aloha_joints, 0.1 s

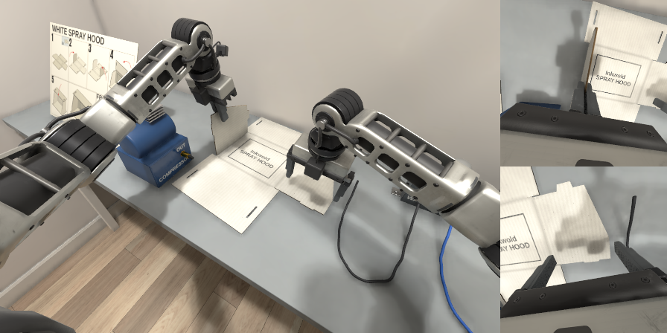R joints 64 9 -66 79 -127 97 77, 500 -5 47, 14 1 -99, -28 -96 -5, 110. L joints 62 30 -37 70 -129 97 1, 603 260 117, 26 -10 -96, -33 -94 1, 2. Torso joints 355. Base. Head 18 45. Camera 117 25 451, 68 22 -70, 31 -95 0
[1.076, 0.520, -0.641, 1.220, -2.246, 1.691, 0.017, 0.02, 1.111, 0.152, -1.159, 1.376, -2.212, 1.699, 1.343, 1.00, 0.355, 0.000, 0.000, 0.000, 0.313, 0.777]

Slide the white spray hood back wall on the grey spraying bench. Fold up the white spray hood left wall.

[1.077, 0.524, -0.643, 1.218, -2.253, 1.683, 0.017, 0.00, 1.112, 0.149, -1.160, 1.372, -2.213, 1.699, 1.344, 1.00, 0.355, 0.000, 0.000, 0.000, 0.312, 0.777]
